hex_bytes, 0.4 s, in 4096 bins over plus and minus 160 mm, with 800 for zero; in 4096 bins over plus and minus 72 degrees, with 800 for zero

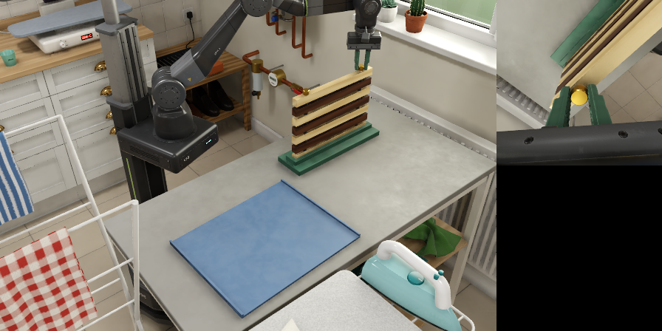R 368 848 1688, 0 100 0, -100 0 8, 21. Base. Camera 1146, -2 60 80, 100 4 0

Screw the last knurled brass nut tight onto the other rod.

8008008007FD804D55DCA800800800
